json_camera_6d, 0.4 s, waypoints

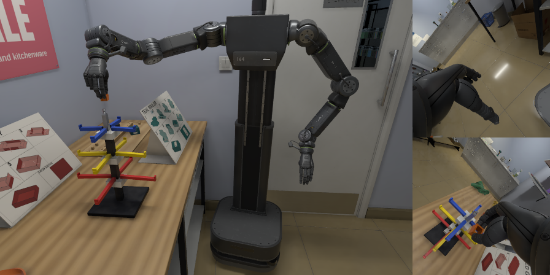R -346 -146 835, 2 91 42, 7 42 -91, 17, tips 13 23 104, 17 53 105, 5 53 105, -8 34 55, -18 33 50. L 475 196 1234, 2 92 40, 27 -39 88, 81, tips 13 10 103, 18 -89 104, 3 -90 105, -11 -90 102, -24 -88 86. Base. Camera 1386, -2 -92 -39
{"right": {"position": [-0.346, -0.146, 0.835], "rotation": [0.997, -0.046, 0.056, 0.071, 0.418, -0.906], "gripper": 0.017, "thumb": [0.013, 0.023, 0.104], "index": [0.017, 0.053, 0.105], "middle": [0.005, 0.053, 0.105], "ring": [-0.008, 0.034, 0.055], "little": [-0.018, 0.033, 0.050]}, "left": {"position": [0.475, 0.196, 1.234], "rotation": [-0.963, -0.092, 0.254, 0.270, -0.385, 0.883], "gripper": 0.081, "thumb": [0.013, 0.010, 0.103], "index": [0.018, -0.089, 0.104], "middle": [0.003, -0.090, 0.105], "ring": [-0.011, -0.090, 0.102], "little": [-0.024, -0.088, 0.086]}, "base": [0.000, 0.000, 0.000]}

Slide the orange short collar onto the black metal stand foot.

{"right": {"position": [-0.342, -0.144, 0.784], "rotation": [0.997, 0.027, -0.068, -0.073, 0.417, -0.906], "gripper": 0.004, "thumb": [0.014, 0.037, 0.101], "index": [0.017, 0.048, 0.103], "middle": [0.004, 0.048, 0.103], "ring": [-0.008, 0.034, 0.056], "little": [-0.018, 0.033, 0.050]}, "left": {"position": [0.475, 0.195, 1.234], "rotation": [-0.963, -0.093, 0.253, 0.269, -0.384, 0.883], "gripper": 0.081, "thumb": [0.013, 0.010, 0.103], "index": [0.018, -0.089, 0.104], "middle": [0.003, -0.089, 0.105], "ring": [-0.011, -0.090, 0.102], "little": [-0.024, -0.088, 0.086]}, "base": [0.000, 0.000, 0.000]}
